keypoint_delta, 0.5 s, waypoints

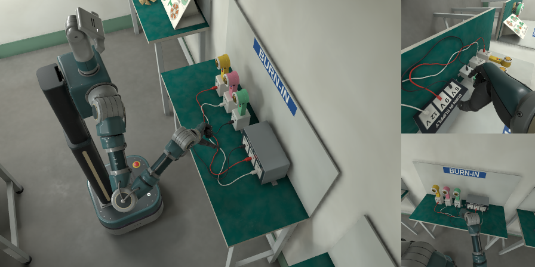R 50 1421 867, 80 60 2, -28 34 90, 47, tips 15 4 124, 15 89 125, 6 44 74, -10 40 66, -21 39 59. Base. Camera 2396, 0 84 54, 100 0 0

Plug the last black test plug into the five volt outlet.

done
